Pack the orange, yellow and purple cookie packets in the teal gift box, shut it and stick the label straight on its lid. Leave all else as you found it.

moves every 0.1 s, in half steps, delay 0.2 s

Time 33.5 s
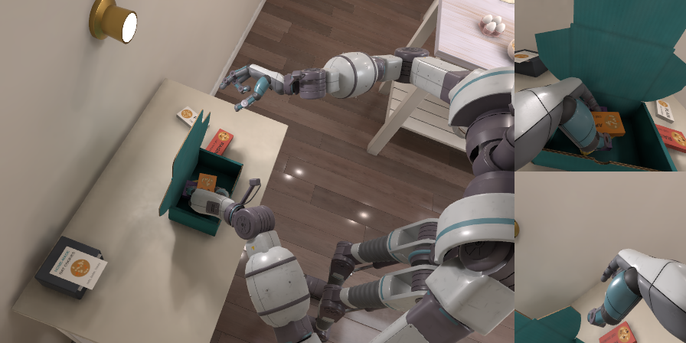C557 R526729456426550455448500585048t522511654i521605655m509554593e682715508 L512763389496573568600500506032t521478653i522407654m509444579e592741251

hold
R490502490 L500502500t501493499i501507499
R479504478e471514490 Lt500499500i500501500
R465506460e453526481 L500500500t500501500i500499500
R457506450 L500492498
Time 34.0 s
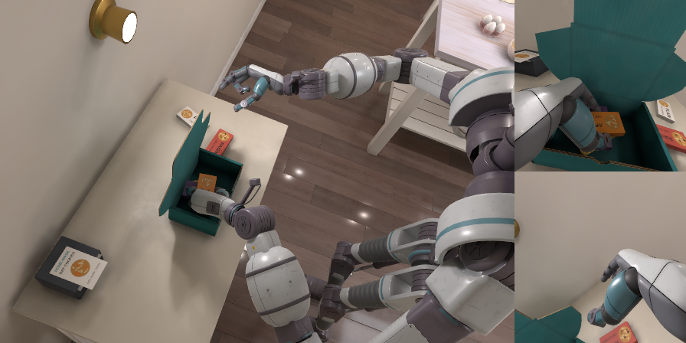C557 R525729455426550455448500585048t522511654i521605655m509554593e682715508 L512763389496573568600500506032t521478653i522407654m509444579e592741251

R454510444 L501478496500496498500t500501500i500499500
R454506446 L502460489502492498500
R465504458e451526471 L506438478505486495500t500504500i500496500
R476504470e465514481 L506428462507480493500t500508500i500492500m500501506
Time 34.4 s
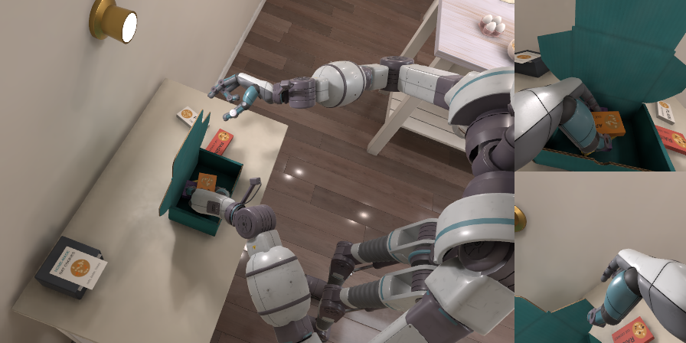C557 R516731444426550455448500585048t522511654i521605655m509554593e668724501 L512759388494573568600499509036t521480653i521405654m509444579e592742251

R489502486 L500424441509478496500i500492500m500502509
R496500493 L488432421510480500500m500502509e519472445
L472456404511486506500m500500507e529458421
L458472396512492510500m500500505e535450411
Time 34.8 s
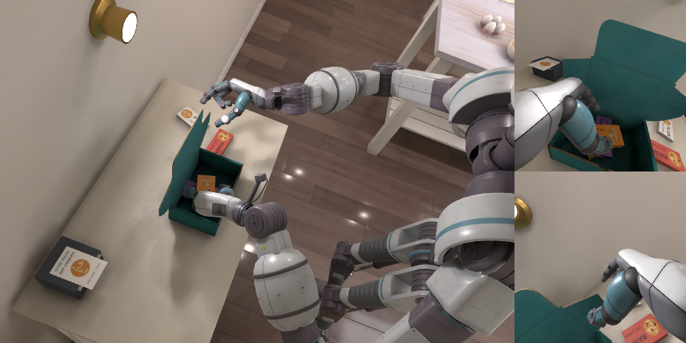C557 R512731440426550455448500585048t522511654i521605655m509554593e664726498 L511745377487569571597496522046t521488653i521397654m509446587e595739244

L456476395514490509500m500499504e542452416
R500502500 L457466399515486505500
L447462413514488507500m500500501
L431468433514490507500
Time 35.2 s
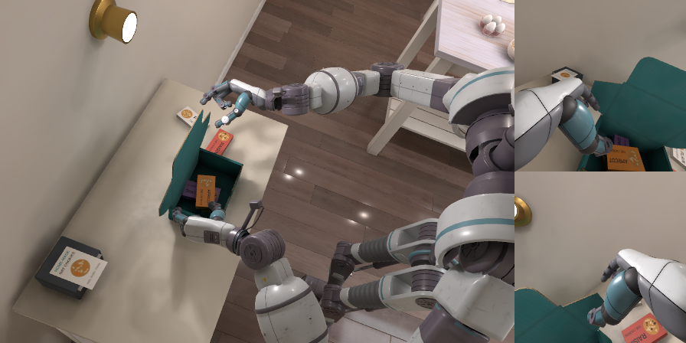C557 R512731440426550455448500585048t522511654i521605655m509554593e664726498 L503738357478561576596498529047t521488653i521396654m509445592e602729228

L418474470512494508500e487496505
L419476502511494506500e468512531
L436478515509494504500
L461480508507494503500
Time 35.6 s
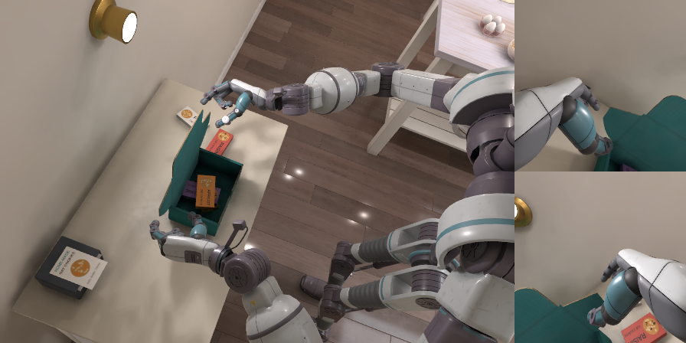C557 R513731440426550455448500585048t522511654i521605655m509554593e664726498 L490732348472554579594500533047t521488653i521396654m509446593e603726225

L482484502
L496492499502496502500
hold
hold
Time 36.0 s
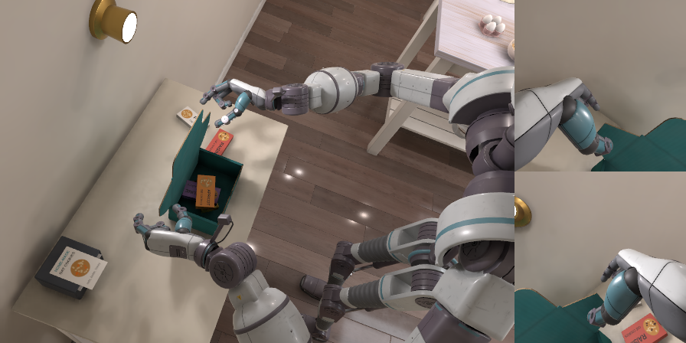C557 R512731440426550455448500585048t522511654i521605655m509554593e664726498 L482728350469550581593500536047t521488653i521396654m509446593e598729231

hold
hold
R497500496t500501500 L503500505t500497500i500502500
R496498491t500504500i500497500 L504500511t500494500i500506500
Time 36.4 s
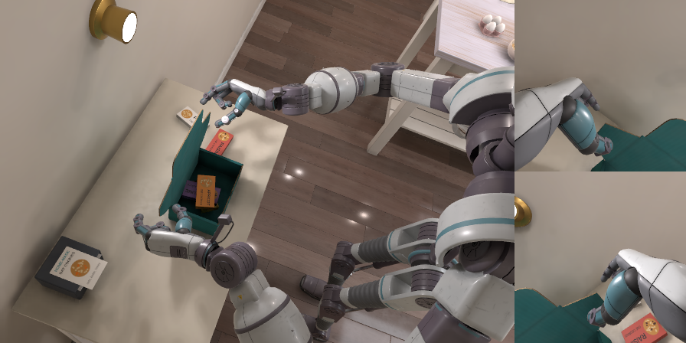C557 R512731440426550455448500585048t522511654i521605655m509554593e664726498 L482728350468550581593500537047t521488653i521396654m509446593e598729231

R493500485t500508500i500493500 L504500518t500491500i500509500
R490500484t500510500i500490500 L502500522t500489500i500511500
R490500482t500510500i501489500 L503500524t500489500i501511500
R490500482t500510500i501489500 L505498524t500490500i501511500
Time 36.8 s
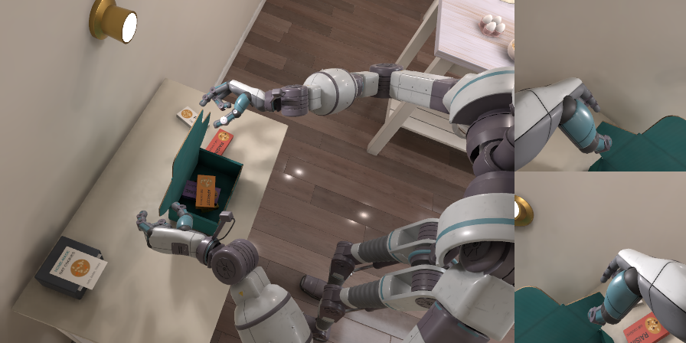C557 R511731438426550455448500585040t522516654i521600655m509554593e663726497 L483728352468550581593500537037t521482653i521404654m509446593e598731233

R492500481t500510500i501489500 L506498521500498500500t500491500i501511500
R492500483t500510500i501489500 L506500521t500491500i501511500
R493500485t500510500i501489500 L504502518t500491500i501510500
R494500489t500511500i501493500 L503500516t500490500i500504500e492504510
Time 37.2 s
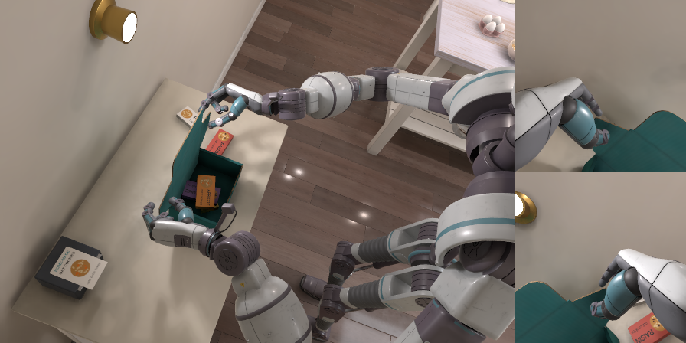C557 R509731435426550455448500585021t522529654i523586655m509554593e660729495 L484728357467550580593500538018t521469653i523417655m509446592e597734237

Rt500504500i501493500 Lt500497500i500503500
Rt500504500 Lt500497500
Rt500502499i500497499 Lt501500500
Rt500508498i501493498m500500497 Lt501495499i501505499m500500498
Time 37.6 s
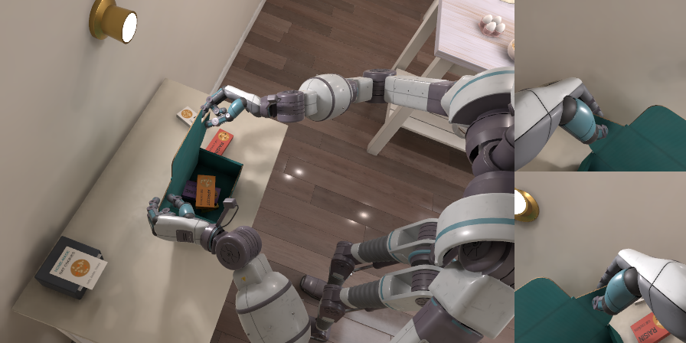C557 R508731433426550455448500585006t522538654i524575655m509554593e658730493 L485728359467550580593500538005t521461653i524424655m509446592e596735239

Rt500503499i500501500m499500500 Lt500498500i500501500m500500501
Rt500499500i500498501m500500501 Lt500496500i501503500m500500501
Rt500499500i500502500 Li500502501
Rt500505499i500495498m500500499 Lt500496500i500503500
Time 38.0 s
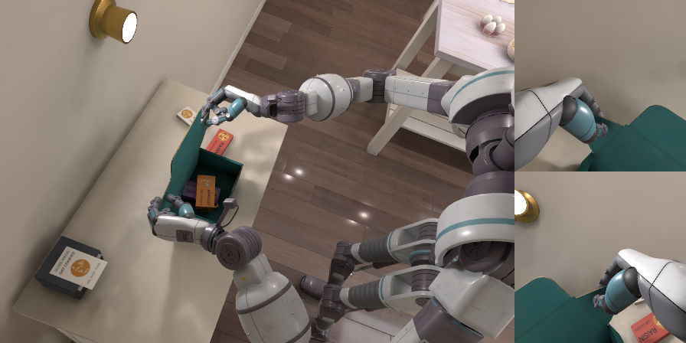C557 R509731433426550455448500585001t522542653i524572654m508554592e658730493 L485728359467550580593500538001t522458653i524427654m509446592e596735239

Rt501508499i501494498m500500496 Lt500499500i499500500
Rt501508498i501494498 Lt500495498i501505498m500500499
Rt501507498i501494499m500500496 Lt501490496i502511496m500501496
Rt501507498m500500496 Lt501486495i502515495
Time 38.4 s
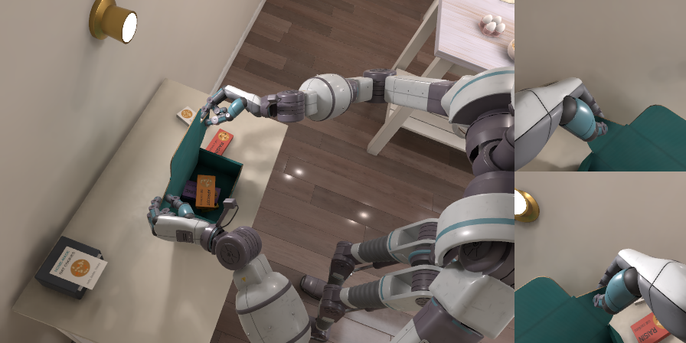C557 R509731433426550455448500585000t522544653i525569654m508554590e658730493 L485728359467550580593500538000t522456653i524429655m509446593e596735239

R500500500t501508498i501494498m500500496 Lm500500496
R504500497500508500500t501509497i501493497m500500496e494506493 L504500501500492500500i502511496m500500496
R513502491500522500500t501510497i501492497m500500496 L515500501500478500500t502487496m500500496
R520502486502534500500t501511497i501492498 L523500501498466500500m500500496
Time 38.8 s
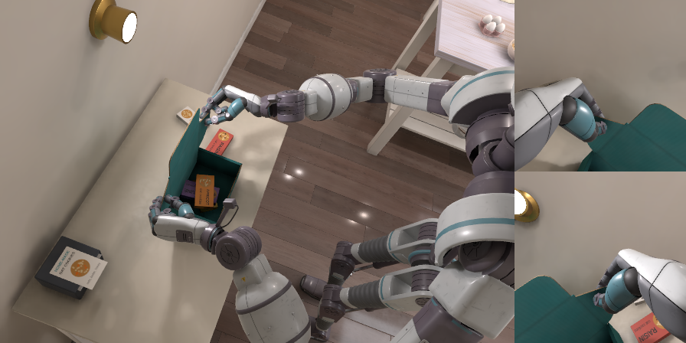C557 R509731433425550456449500586000t522545652i525567653m508555585e657730493 L485728359466550580592500539000t521453652i525433653m509446588e596736240

R521500481500540500500t501511497i501490497m500501498 L527498503498460500500t502485495i502511495m500500496
R520500478500540500500t501512496i502489496m500501498e465550430 L529498504500460500500m500500496e530566584
R519502474500538500500t502513496i502487496e464544432 L532500508500462502500i502513495m500500496e527556580
R520502469502528500500t502514495i502487495m500500498 L535500513500472502500t502487496m500499497
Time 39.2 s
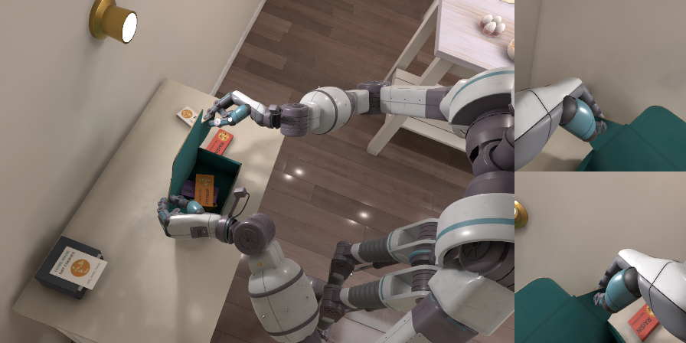C557 R512731431418550472468500595000t521546652i525568654m508555582e655737485 L488728359451550571582500557000t521452652i525432653m509446583e601746249

R521502465500516500500 L538502517500484500500
R519502463500508500500t502513496i502486495m500500498 L539500521500494500500
R516504458 L538504525t503490497i503515495m500499499
R512508457500500502500 L534506528
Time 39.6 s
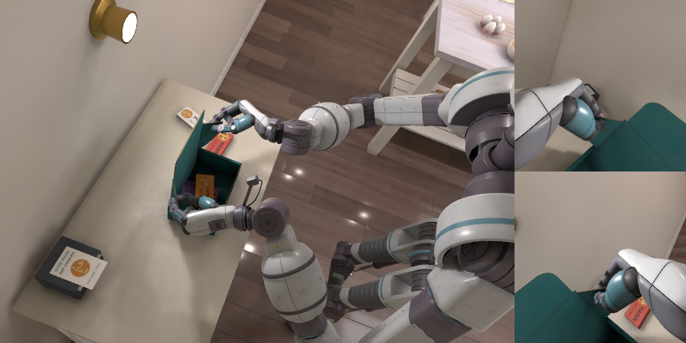C557 R516731425414550486484500599000t522549652i525567654m508556580e650745473 L495728361440550562572500570000t521450651i525432654m509445580e607755262

R509508455500496502500e497510484 L531506530500504502500e514508509
R508512458500492502500 L533510530502506502500e514506499
R510516461500492502500 L532514524503508504500t500487495i501513495e521504492
R517524466498494502500 L534520517e531508490
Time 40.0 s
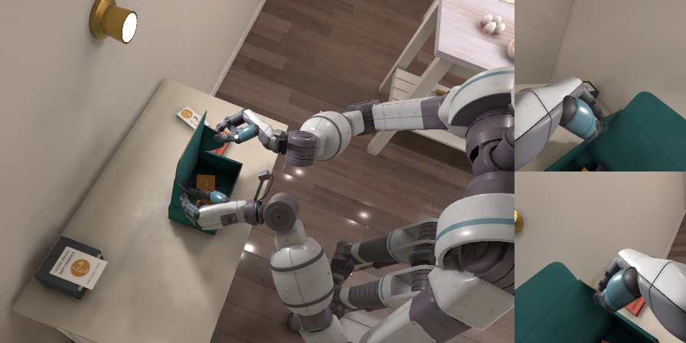C557 R519732418414548485483500599000t524547653i525567654m508556579e649747469 L502730366440549563572500569000t524453653i526432654m509444579e610757265

R523530471499494504500 L537526511503506504500e538506484
R523536475499494504500 L534534505504506501500
R523540481496494503500 L531538500504506501500
R521540485496496503500 L526536497504504501500
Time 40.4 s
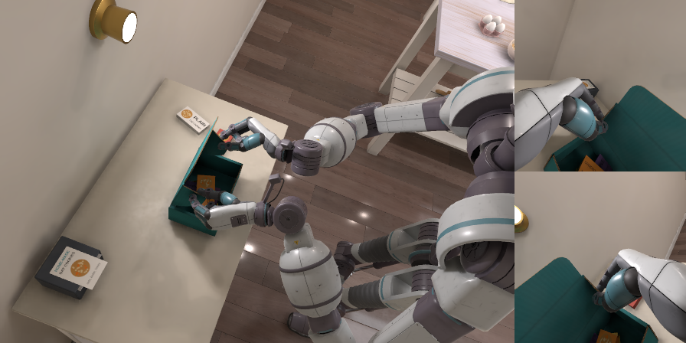C557 R523735414412546485482499598000t525547653i524571655m508556579e652749468 L508733366439546564573501568000t525453653i524428655m509444579e615758263

R520542488498496502500 L524540495504504501500
R518544490498496502500e534506505 L519540494504504501500
R517544494498496502500e533502510 L517542492504502501500
R516544501496498503500e532502508 L513542491502500502500
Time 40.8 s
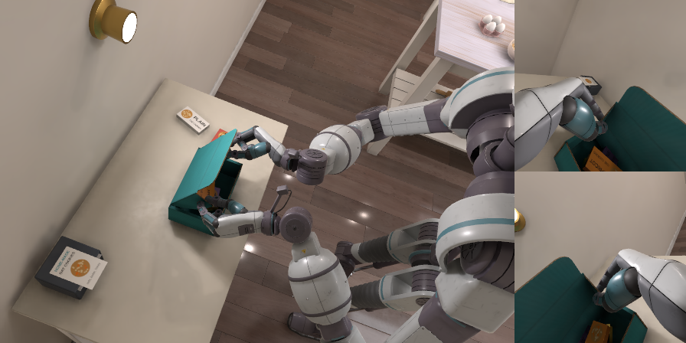C557 R528741412411543484482499598000t523547653i524571655m508556579e660752467 L513739364438543566573500568000t523453653i524429655m509444579e624759259

R513542503498500502500e531504504 L510540490502500502500
R509530502498500502500e521502504 L507528493
R504518499t503515495i503484494e511500504 L504516497502502500500
Re505500503
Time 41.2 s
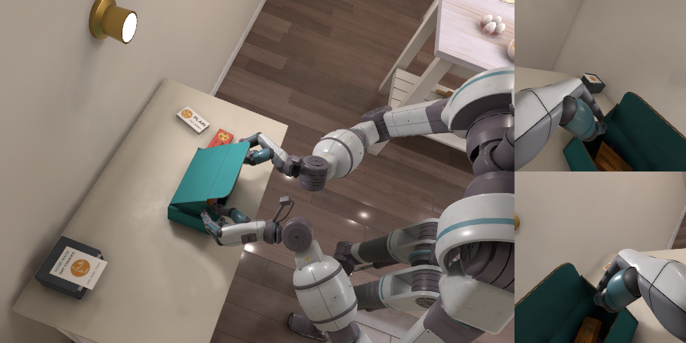C557 R532749413409539485483499599000t521547653i525569655m508556579e667753468 L515746362437540566572500569000t521453652i524431654m509444579e634760256

L498504502
hold
Rt503513495i502487495 Lt501489496i502512496
R497504496500500498500t503510497i501490497 Lt501496499i501504499
R497504496500502498500t503507498i501493498 L500502502t500501500i500499500
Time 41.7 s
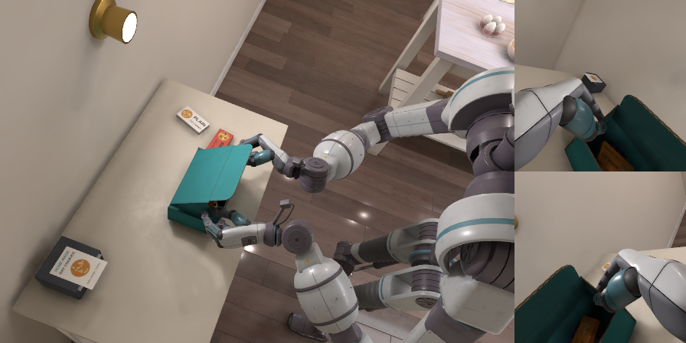C557 R532749413409539485483499599000t522547653i525568655m508556579e667753468 L515746361437539567572500569000t521453652i525431654m509444579e635760256

R497504496500504498500t502506498i500495498
R497502496500504498500t502505498i500496498 L502500502i500499500
R497502496500506498500t502504499i500497499 L514500497498504498500t500501500
R497502496500506500500t502503499i500497499m500500501 L529496492498506498500t500503500i500498500e508486468
